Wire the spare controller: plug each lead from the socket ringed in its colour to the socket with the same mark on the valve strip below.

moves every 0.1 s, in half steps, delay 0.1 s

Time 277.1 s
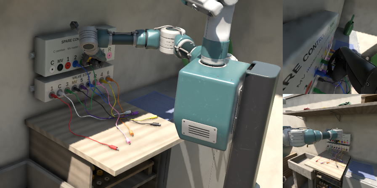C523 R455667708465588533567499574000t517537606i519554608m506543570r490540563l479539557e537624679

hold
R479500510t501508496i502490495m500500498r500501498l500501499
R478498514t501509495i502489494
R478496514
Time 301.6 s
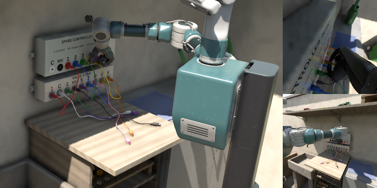C523 R461667714454587516568523569001t518535606i519558607m507545562r490544555l478542551e549619683

R497498503502502502500
R498498502503502503500
R496498499503500503500t501510495i501491494m500500501
R496498499503500503500t502512494i502489493
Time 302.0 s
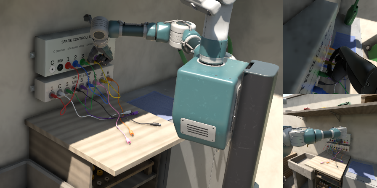C523 R460667715454587517569523568001t518535606i519558607m507545562r490544555l478542551e547619683

R496498499503502503500t502514493i502487492
R494498499503500503500t502516491i501484490
Rt503518489i500482488
Rt504519488i503481487
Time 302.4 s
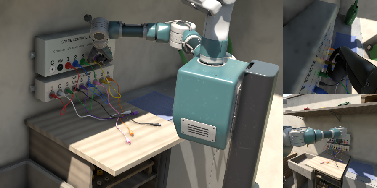C523 R460667716453586519569523568001t517536606i519559607m507545563r490544555l478542551e547619683

hold
hold
hold
R498496500
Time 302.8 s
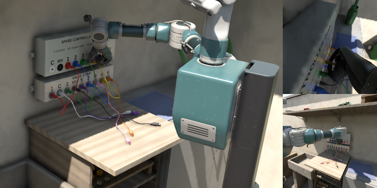C523 R459667716453586519569523569000t517536605i519559607m507545563r490544555l478542551e547619683

R496498499t504520488i504480486
R494498501t505520488
R493498503
R491498502
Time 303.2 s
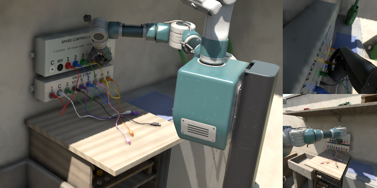C523 R459667716453586519569523569000t517537605i519559607m507545563r490544555l478542551e547619683

R491498504
R489498504
R488498506
R491498504
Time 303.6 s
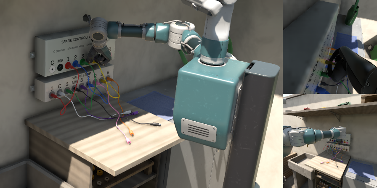C523 R458667717453586519569523569000t517537605i518559607m507545563r490544555l478542551e546619682

R491498504
R488498506
hold
Rt504520488i504480487
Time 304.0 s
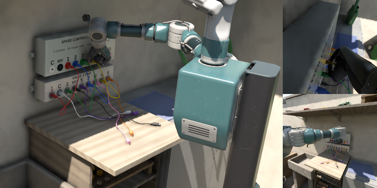C523 R458667717453586519569523569000t516537605i518559607m507545563r490544555l478542551e545619682

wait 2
R493498503t503513493i503486492
R494498501t501503499i501496499
Rt500499500i500501500
R496498499t500498500i500501500
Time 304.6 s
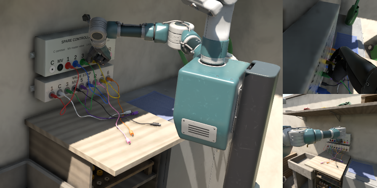C523 R458667717452586519569523568000t515537605i518559608m507545563r490544555l478542551e545619682

R499498496t501498500i500501500
R507496489500500498500t501497501i500502500
R515488481506498493500t501495502i500502499
R521480472508494490500
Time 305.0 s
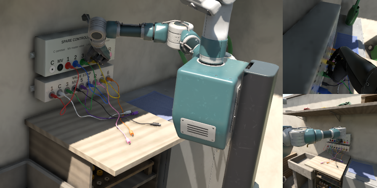C523 R457666717453586519569523569004t516535605i518562608m507545563r490544555l478542551e545619683

R525470452510482490500t500497500i499503499m500499504r500498504l500498503
R527466434512464490500i499502500m500498507r500499503l500499503
R525470417510440494500t501498500i500501501m500498507r500498506l501498506e567486513
R521480408505418495500m500500506r500499504l500499504e587490514
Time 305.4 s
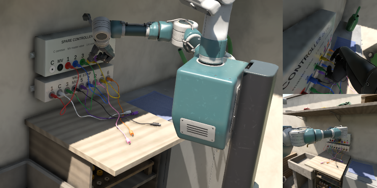C523 R462661708456587520560512579009t516530606i518565607m507543567r490542558l478541553e551617684

R518494410502404498500m500501504r500500504l500500503
R517506418502398500500m500501503r500500502l500500502
R515514423502396500500r500500502
R514518427502396500500r500500502
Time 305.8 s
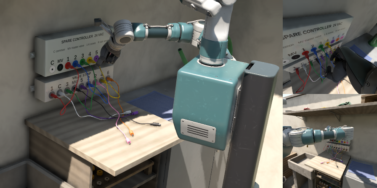C523 R466659689453588492498508600011t517529606i518565608m507543573r490541563l478540557e571618686

R515522432500400502500r500500502l501500501e567512493
R514526438500404502500r500499501e549504493
R515528444499410504500r500499501
R514530448499414504500
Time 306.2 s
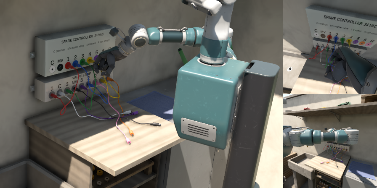C523 R470665674471589464432507573011t517529606i518565608m507544574r490541565l479540559e584620685

R517534451499418504500
R519538451499418504500l500499501
R521544451499418504500
R528556447499414504500
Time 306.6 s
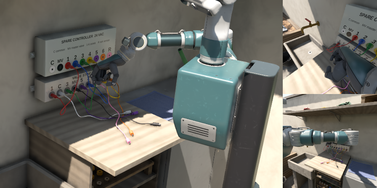C523 R475672663496588453402506519011t517529606i518565608m507544574r490540566l479539559e584622685

R539572443499412504500
R550584450499426504500
R560592460499446506500
R567596476499480506500
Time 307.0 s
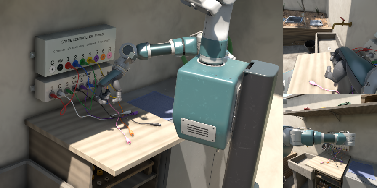C523 R483687652521588458408503460011t517529606i518565608m507544574r490540566l479539560e575628686

R570596491499512504500
R561586501500528502500
R544572506500530502500
R523550505500522500500
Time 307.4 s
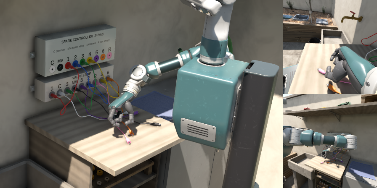C523 R497707650519588457408500460011t517529606i518565608m507544574r490540566l479539560e584632685

R508528500502510500500
R500510498
R500502498
R502500498500500500500
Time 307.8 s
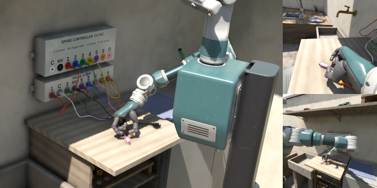C523 R500715651514588455405500470011t517529606i518565608m507544574r490540566l479539560e587633684

hold
R501498496
R504500493
R507504489500502500500
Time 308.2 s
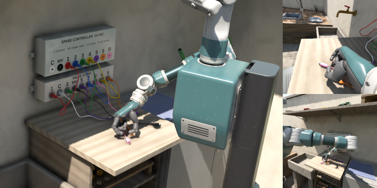C523 R500715651514588455405500470011t517529606i518565608m507544574r490540566l479539560e587633684

R510512484
R513518480500504500500
R510520484
R506520491t500502500i500498500
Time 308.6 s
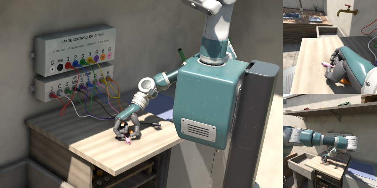C523 R502718648513588455404500471011t517529606i518565608m507544574r490540566l479539560e588633684

R501516494i500498499l500500499
R498510498t500501500i500499500l500501500
R500504498i500498499
Rt500503499i501496499m500500498r500500498l501500499
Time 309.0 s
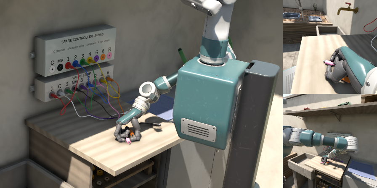C523 R502721647513588455404500472009t518530606i518564608m507544574r490540566l478539559e587635684

Rt500506498i501494498m500500497r500500497l501500497
Rt500506498i501495498m500500497r500500497
Rt500505499i500496499m500500497r500500497l501500497
R501502496m500500497r500500497
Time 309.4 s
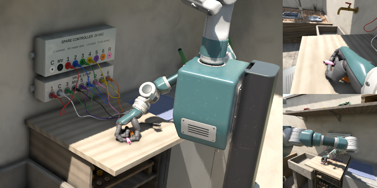C523 R502721647513588455404500472003t518534605i519559606m507544571r490540563l479539557e587635684

Rt500504499m500500497r500500497l501500498
R500502498500500498500i501496499m500500497r500500497l500500498
Rt500504499i501495499m500500497l500500498
Rm500500497r500501497l500500498
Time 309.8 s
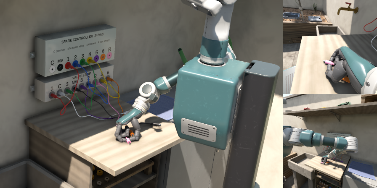C523 R502721647513588455404500472001t518535605i518559606m507544567r490540560l479539554e587635684

hold
Rt500506498i501495498m500501498l500501499
R500498498t501512495i502490495m500501499r499502500
R500490500t502518490i503484490l500501500
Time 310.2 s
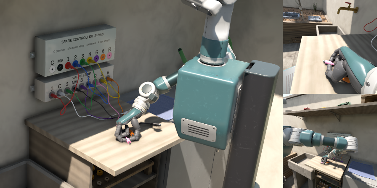C523 R502721647513588455404500472001t518535605i519558607m507544564r490541557l479540552e587635684

R493470505500502500500r500502499l500501499
R484448509500508500500t501513493i501487493m500501499r500501498
R468428513500514500500t501508496i501491496m500501498
R457416519500522500500l500501499
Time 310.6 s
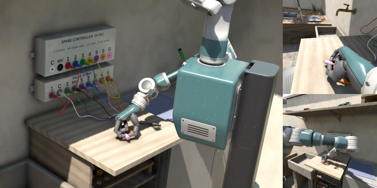C523 R500715649512588454403500475001t518536606i521558607m507545563r490543556l478541551e588633684

R450410523500532500500i497492496
R449410525500544500500i501492496m500500501
R453414528500554500500
R458418530500558500500
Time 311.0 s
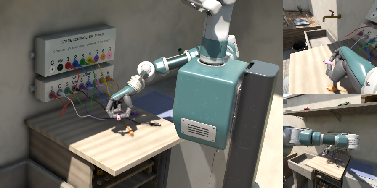C523 R490697654502588453400500497002t518536606i518558607m507546562r490543556l478542550e591629684

R466426531500562500500t502510495i502491495
R474434535500566500500t502512494i502489494
R481440539500568500500t502514492i503487492
R485440548500576500500t502516491i503485491
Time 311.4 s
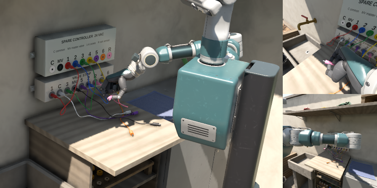C523 R482681662481588457409500541001t518536606i518558607m507546563r490543556l478542550e595626683

R491442557500586500500t503518489i504484490
R501446570500590500500t503519489i504483489e484490507
R512456583500590500500e475490509
R520468593500586498500e471494510
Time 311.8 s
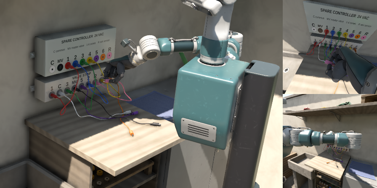C523 R479669675460588475448500586001t518536606i518558607m507546563r490543556l478542550e594624683

R527478600500584498500e469498509
R523484606500576498500e465498509
R520492609500568498500e463498508
R515498614500560498500e459500507
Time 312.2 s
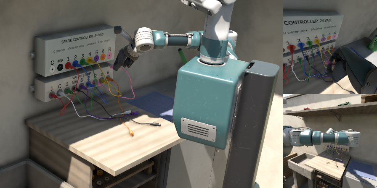C523 R483663698452588502506501600001t518536606i518558607m507546563r490543556l478542550e587623685

R508504619502554498500e456502506
R504508612502548498500e449502507
R500510598500544498500e444502504
R493512574500538500500e440502503
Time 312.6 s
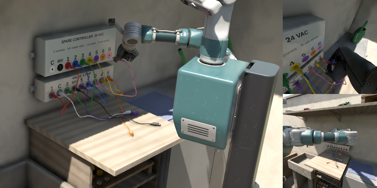C523 R485663724458588521545500589001t518536606i518558607m507546563r490543556l478542550e578623686

R485514548500532500500
R485512523502522500500
R490508510502514498500t502516490i504484490
R497504503500508498500t501512493i502488493m500500499r500501499
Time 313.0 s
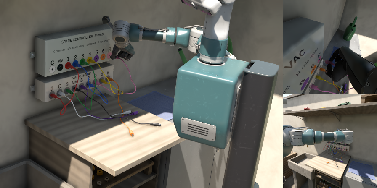C523 R483666736464588530565501576001t518536606i518558607m507546563r490543556l478542550e566624686

Rt501508496i502492496
hold
hold
Rr500500501
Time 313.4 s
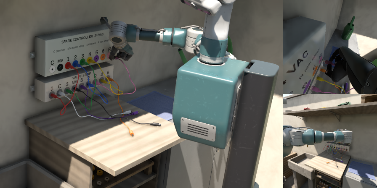C523 R482667737465588531567500574001t518536606i519558608m507546562r490544555l478542550e564624686

hold
R498498498498502498500
R496498501495502495500
R493496503493504494500
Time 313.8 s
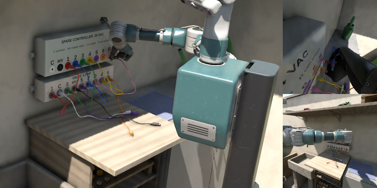C523 R482667737466589531568500574001t518536606i519558608m507546562r490544556l478542550e563624686

R494496501493504494500
R496496501
R495498503
R496498501503500503500
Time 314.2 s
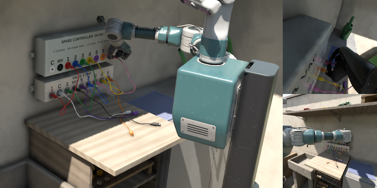C523 R481667738470591528569501572001t518536606i519558608m507546562r490544556l478542550e559623686

R496498499507500506500
R498498500508500508500t501510495i501490494m500500501
R496498501508500508500t502512494i502488493
R496498501t502514492i502486492
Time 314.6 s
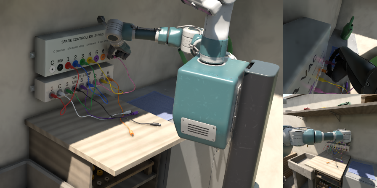C523 R480667739467589531569500572001t518536606i519558608m507546562r490544556l478542550e560624686

R494498501503500503500t503516491i501484490
Rt504518489i499482487
Rt505520488i502481486
hold
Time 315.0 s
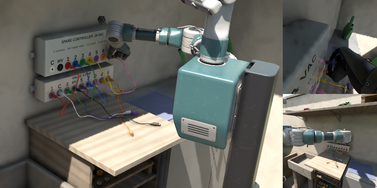C523 R480667739465588534570500572001t516536606i519558608m507546563r490544556l478542550e560624686

hold
Rt505519488
R498498498t505520487i504480486
R496498499
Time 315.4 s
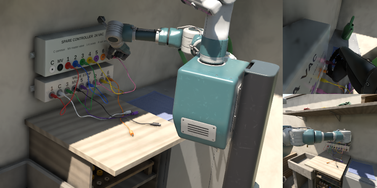C523 R480667739465588534570500572001t516536606i518558608m507546563r490544556l478542550e560624686

R492498500
R489498502i504480486
R489498504
R489498504
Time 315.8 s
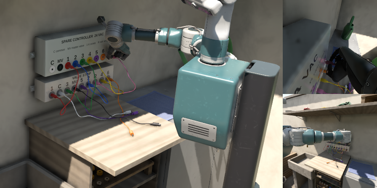C523 R479667739466588534570500572001t516536605i519559608m507546563r490544556l478542550e559624685

R489498504
R487498505
R487498505
R489498504
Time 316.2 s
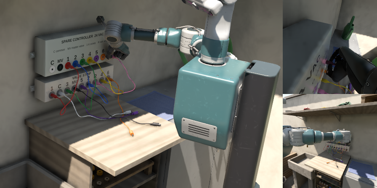C523 R478667740465588534570500572000t516537605i518559608m507546563r490544556l478542550e558625685

R488498506
hold
hold
R491498502t503514492i503485491
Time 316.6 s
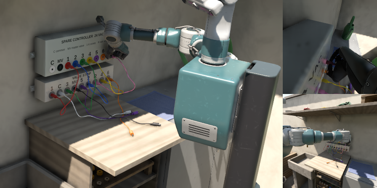C523 R478667740466588534570500572000t516537605i518559608m507546563r490544556l478542550e557625685

Rt501504498i501495498
R494498501t500499500i500501500
R494500499t501499500
R499500496t501498501i500502500
